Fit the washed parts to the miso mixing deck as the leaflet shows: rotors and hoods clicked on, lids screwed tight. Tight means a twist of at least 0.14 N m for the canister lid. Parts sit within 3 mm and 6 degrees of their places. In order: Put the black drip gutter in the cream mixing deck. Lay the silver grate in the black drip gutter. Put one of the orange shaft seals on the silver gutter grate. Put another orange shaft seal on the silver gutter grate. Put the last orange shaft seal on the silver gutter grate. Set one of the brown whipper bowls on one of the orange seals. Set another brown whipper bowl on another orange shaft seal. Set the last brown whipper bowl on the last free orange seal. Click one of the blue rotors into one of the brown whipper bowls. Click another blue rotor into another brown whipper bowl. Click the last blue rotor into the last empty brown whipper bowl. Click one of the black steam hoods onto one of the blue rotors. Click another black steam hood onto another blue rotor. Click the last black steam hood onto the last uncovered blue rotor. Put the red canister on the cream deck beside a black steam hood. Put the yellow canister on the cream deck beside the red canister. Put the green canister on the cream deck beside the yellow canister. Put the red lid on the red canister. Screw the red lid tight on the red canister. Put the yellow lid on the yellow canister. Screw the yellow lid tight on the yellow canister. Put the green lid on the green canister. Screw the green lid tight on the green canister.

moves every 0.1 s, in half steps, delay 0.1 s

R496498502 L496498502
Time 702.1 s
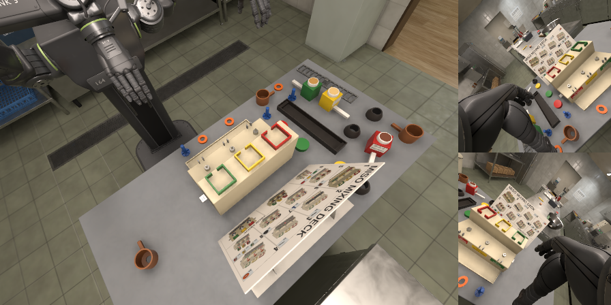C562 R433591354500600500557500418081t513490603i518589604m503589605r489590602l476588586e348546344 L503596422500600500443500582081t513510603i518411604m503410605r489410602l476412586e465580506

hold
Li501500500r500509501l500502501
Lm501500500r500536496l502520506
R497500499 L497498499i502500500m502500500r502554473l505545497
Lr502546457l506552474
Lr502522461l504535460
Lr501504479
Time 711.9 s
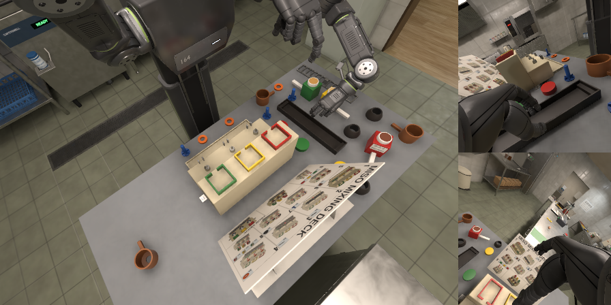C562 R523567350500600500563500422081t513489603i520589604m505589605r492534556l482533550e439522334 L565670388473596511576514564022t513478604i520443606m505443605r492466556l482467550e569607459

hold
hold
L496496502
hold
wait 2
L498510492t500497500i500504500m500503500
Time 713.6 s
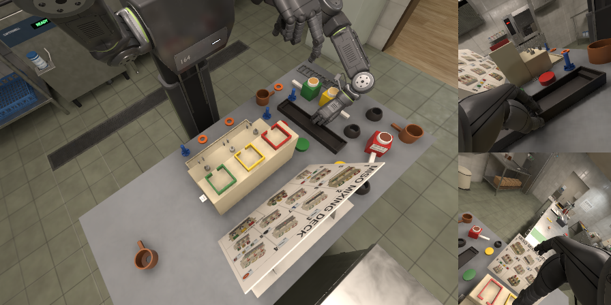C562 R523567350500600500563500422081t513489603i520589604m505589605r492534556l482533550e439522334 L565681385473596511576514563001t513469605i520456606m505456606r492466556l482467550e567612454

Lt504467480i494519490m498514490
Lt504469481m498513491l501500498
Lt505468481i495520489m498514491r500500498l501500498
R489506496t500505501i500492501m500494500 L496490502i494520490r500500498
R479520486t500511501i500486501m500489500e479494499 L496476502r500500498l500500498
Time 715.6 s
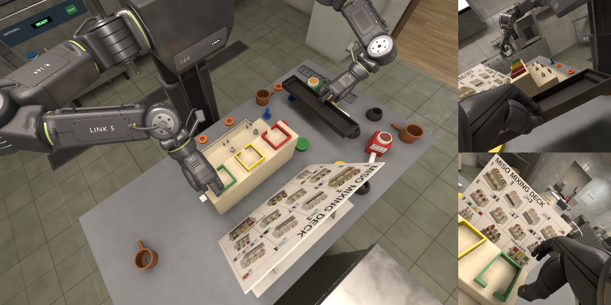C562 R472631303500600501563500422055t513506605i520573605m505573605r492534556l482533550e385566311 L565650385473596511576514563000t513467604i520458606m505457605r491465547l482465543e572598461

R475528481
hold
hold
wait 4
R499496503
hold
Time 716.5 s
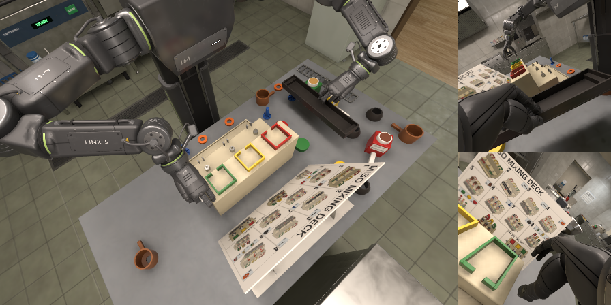C562 R468636299500600500562500422055t513506605i520573605m505573605r492534556l482533550e379573314 L565650386473596511576514563000t513467604i520458606m505457605r491465547l482465543e572598461

hold
hold
hold
B497499500
B488495500
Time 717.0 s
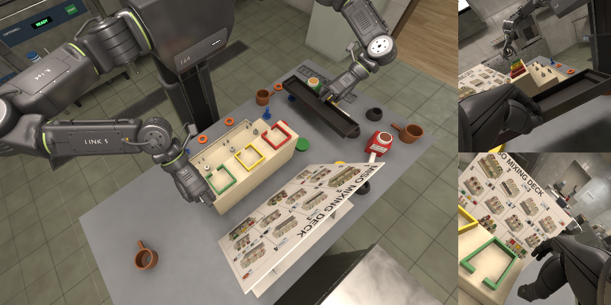C562 R468635299500600500563500422055t513506605i520573605m505573605r492534556l482533550e379573314 L565650386473596511576514563000t513467604i520458606m505457605r491465547l482465543e572598461

B476490500
R489496505 B463485501
B453481501
B447479501
B443478501
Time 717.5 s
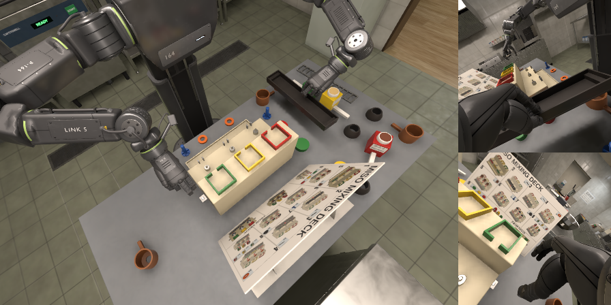C562 R451635309500600500563500422055t513506605i520573605m505573605r492534556l482533550e364573322 L548650395473596511576514564000t513467604i520458606m505457605r491465547l482465543e557598470

B443477501
B446478501
B452481501
Lt506468481i493520489m499514492r500499500 B460484501
B472488500
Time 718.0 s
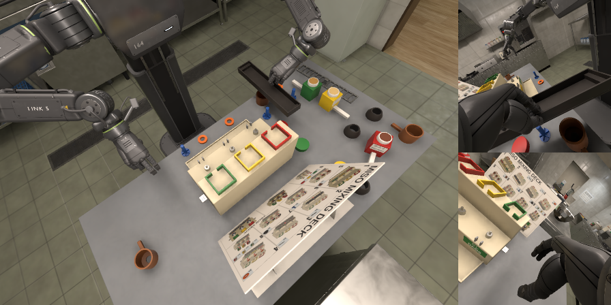C562 R424635324500600500563500422055t513506605i520573605m505573605r492534556l482533550e338573336 L521650411473596511576514564000t513467604i520458606m505457605r491465547l482465543e530598485

B485494500
hold
hold
hold
hold
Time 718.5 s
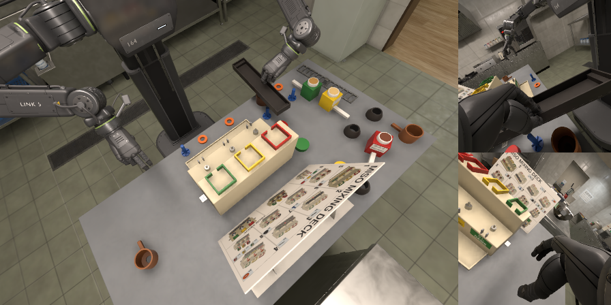C562 R420636326500600500563500422055t513506605i520573605m505573605r492534556l482533550e331573340 L517650413473596511576514564000t512467604i520458605m504456605r491464547l482465543e523598489

hold
hold
hold
hold
hold
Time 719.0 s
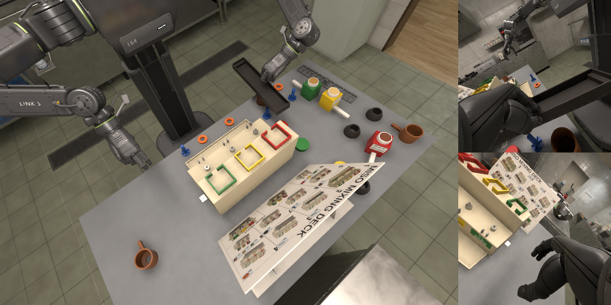C562 R420635327500600500563500422055t513506605i520573605m505573605r492534556l482533550e331573341 L517650414473596511576514564000t512467604i520458605m504456605r491464547l482465543e523598489

hold
hold
L485486501500492500500
L467474496498484501500
L437452489497464504500
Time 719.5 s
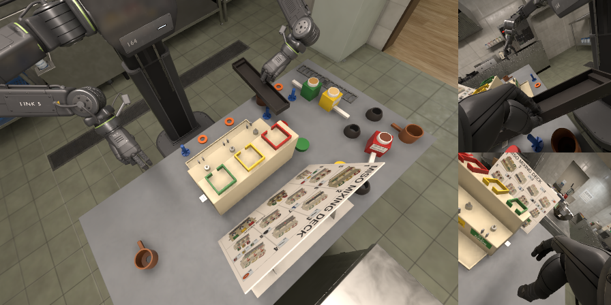C562 R420635327500600500563500422055t513506605i520573605m505573605r492534556l482533550e331573341 L516650414473596511575514565000t512467604i520458605m504456605r491464547l482465543e523598490

L409434483496446504500
L384426469496426504500
L369430458493416504500
L375450446491414504500t508468481i493520489m500515490
L385470439487420506500
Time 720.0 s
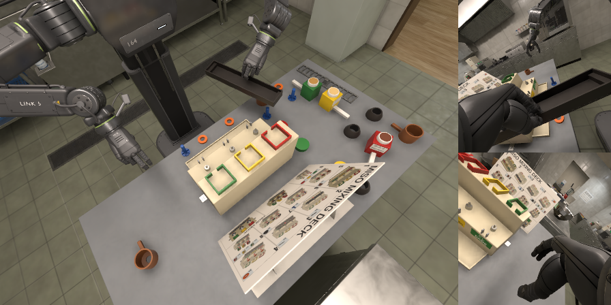C562 R420635327500600500563500422055t513506605i520573605m505573605r492534556l482533550e331573341 L496638407472596497539515591000t512467604i520458605m504456605r491464547l482465543e521592501

L397486433487424506500
L403508423487424504500
L412526410486420503500e491630388
L422546393482416500500e463668360
L433566384482414500500e427686344
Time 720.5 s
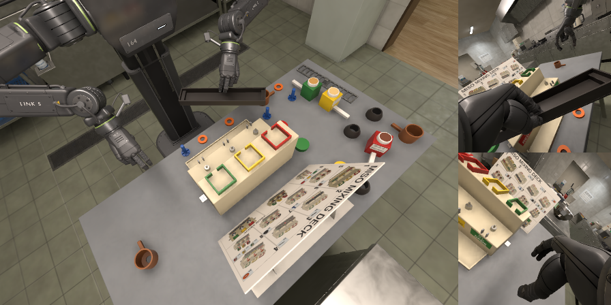C562 R420635327500600500563500422055t513506605i520573605m505573605r492534556l482533550e331573340 L476640391478595478487519597000t512467604i520458605m505456605r491464547l482465543e521601492

L445584385484418499500e402670352
L454598395487428497500e391642376
L467602420492444497500e401604413
L477600449494464496500e422572452
L488592475496480497500e448546481
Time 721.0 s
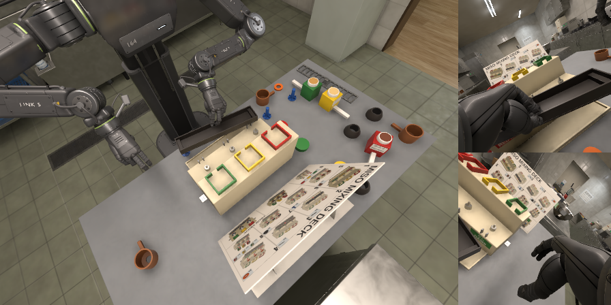C562 R420636326500600500563500422055t513506605i520573605m505573605r492534556l482533550e331573340 L468658369493593463442527577000t512467604i520458605m505456605r491464547l482465543e505632465

L495584489e466530499
L499570498e479520506
L499554503e484512508
L501536502
L501524502t510465480i494516491m499515492
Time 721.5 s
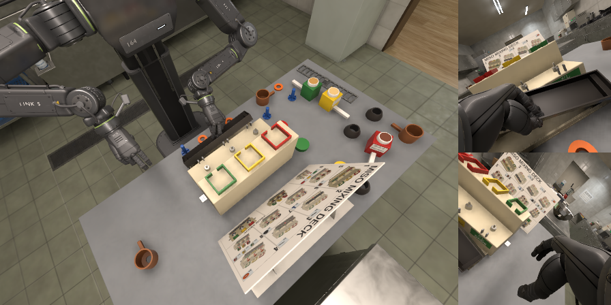C562 R419635327500600500563500422055t513506605i520573605m505573605r492534556l482533550e331573340 L466672367497592461438529573000t511469604i519461604m505457604r491464547l482465543e497639463

Lt510465479m499512493
hold
Lt508466480i493520489
hold
hold
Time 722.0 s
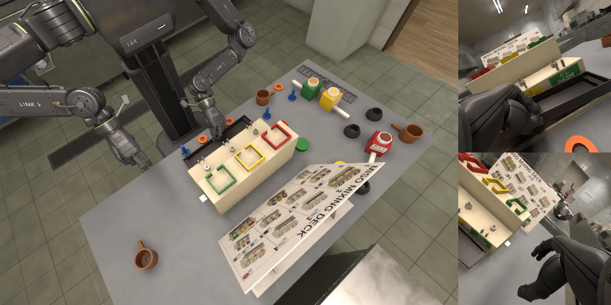C562 R420636327500600500563500422055t513506605i520573605m505573605r492534556l482533550e331573340 L467675366497592462438528573000t513467604i520458605m505457605r491464547l482465543e496640464

hold
L504498503
hold
hold
hold
hold
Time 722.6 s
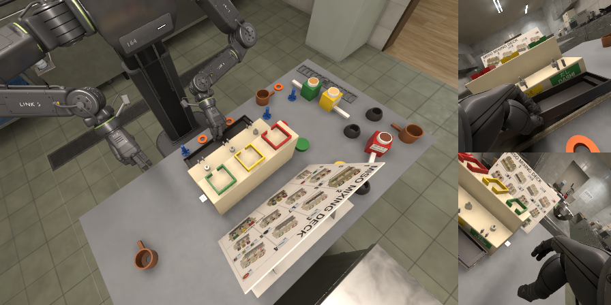C562 R420636327500600500563500422055t513506605i520573605m505573605r492534556l482533550e331573340 L467675367497592462438528573000t513467604i520458606m505457605r491464547l482465543e497639464

L504498503500498504500
L510498502501496511500
L513500500503494514500
L513500500504494516500
L512500501503496514500
L508504503
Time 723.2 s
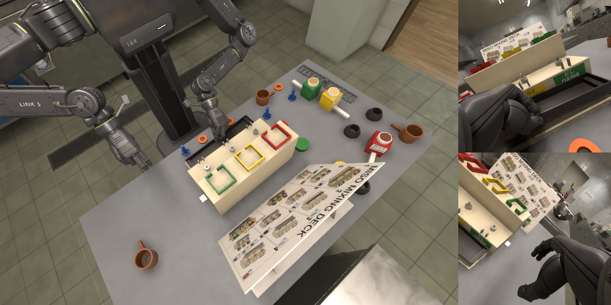C562 R420636327500600500563500422055t513506605i520573605m505573605r492534556l482533550e331573340 L469675366490592463434522572000t513467604i520458606m505457605r491464547l482465543e497639464

L505508502
L501512502
L501514502
L499512503
L498510505
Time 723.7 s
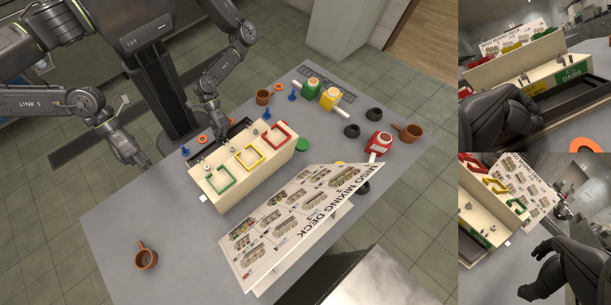C562 R420635327500600500563500422055t513506605i520573605m505573605r492534556l482533550e331573340 L469677366488592463433520571000t513467604i520458606m505457605r491464547l482465543e497639465

L496506509
L495504507
L496504506
L499506503
L501506502
